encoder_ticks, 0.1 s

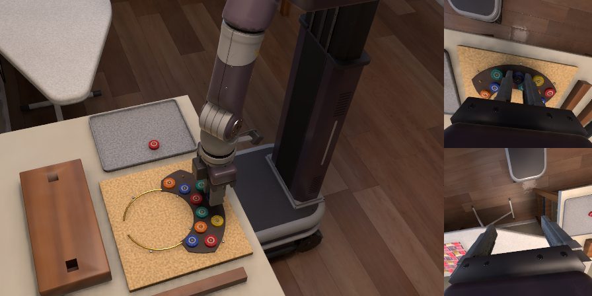R joints -9 27 20 130 0 3 10, 318 -145 234, 0 0 -100, 0 100 0, 94. L joints 35 53 50 63 0 14 -36, 368 407 49, 0 0 -100, 0 100 0, 24. Torso joints 928. Base. Camera 639 991 924, -29 -60 -75, -93 36 7
1940,2354,2272,3530,2047,2083,2156,94,2450,2653,2615,2760,2051,2209,1641,24,928,0,0,2048

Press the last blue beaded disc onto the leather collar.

1940,2354,2272,3530,2048,2083,2155,94,2454,2683,2612,2741,2051,2200,1637,0,928,0,0,2048
